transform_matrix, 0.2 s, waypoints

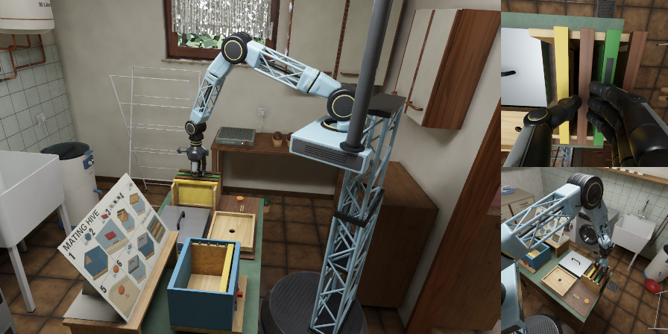R 736 170 190, 0 1 -100, 50 -86 -1, 9, tips 0 -17 176, 30 15 178, 0 15 178, -30 15 178. Camera -323 1296 1012, 48 -76 -45, -83 -56 6
matrix: 0.863 0.505 -0.003 0.736 0.505 -0.863 0.006 0.170 0.000 -0.006 -1.000 0.190; gripper: 0.009; thumb: 0.000 -0.017 0.176; index: 0.030 0.015 0.178; middle: 0.000 0.015 0.178; ring: -0.030 0.015 0.178

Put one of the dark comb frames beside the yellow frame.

matrix: 0.863 0.505 -0.002 0.736 0.505 -0.863 0.006 0.170 0.001 -0.006 -1.000 0.189; gripper: 0.003; thumb: 0.000 -0.011 0.176; ring: -0.030 0.016 0.178
